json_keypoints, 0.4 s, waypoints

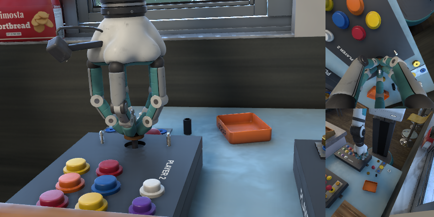R 564 -9 881, 0 0 -100, 22 98 0, 12, tips 0 -14 145, 13 -4 146, 8 12 146, -8 12 146, -13 -5 146. Base. Camera 619 -515 1050, -2 96 -28, 100 1 -5
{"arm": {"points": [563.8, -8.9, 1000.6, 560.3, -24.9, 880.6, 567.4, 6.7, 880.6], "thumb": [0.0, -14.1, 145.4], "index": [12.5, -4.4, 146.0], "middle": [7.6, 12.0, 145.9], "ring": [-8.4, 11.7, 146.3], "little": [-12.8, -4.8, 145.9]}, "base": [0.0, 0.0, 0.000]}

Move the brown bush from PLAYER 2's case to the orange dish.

{"arm": {"points": [563.7, -9.0, 1037.2, 561.7, -18.9, 917.3, 566.0, 0.6, 917.2], "thumb": [0.0, -5.8, 140.5], "index": [-0.7, 0.0, 137.9], "middle": [0.1, 0.5, 138.0], "ring": [0.2, -0.6, 137.5], "little": [0.7, 0.1, 137.1]}, "base": [-0.6, -0.2, 0.000]}
